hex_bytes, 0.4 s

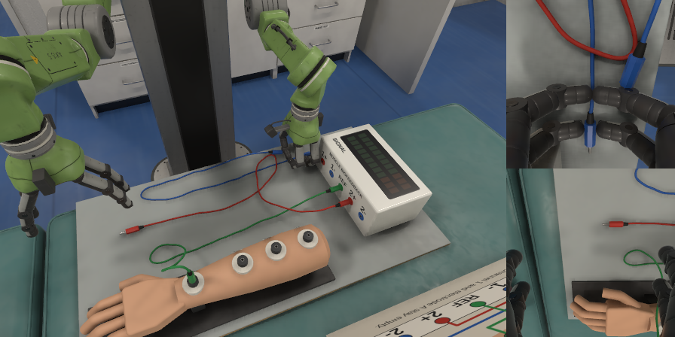R -289 451 301, 0 100 0, 93 0 37, 126, tips 18 -74 147, 18 74 147, -18 74 147, -18 -74 147. L 108 604 546, -2 100 -1, -35 0 94, 0, tips 18 8 131, 18 -6 132, -18 -13 131, -18 13 131. Base. Camera 612, 0 76 65, 100 0 0

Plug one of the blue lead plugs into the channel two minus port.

8008008008008008000008008008008008008008008008008008008008017F87CF800800800FFD80073D76180090F6F58009167148006ED71A800800800
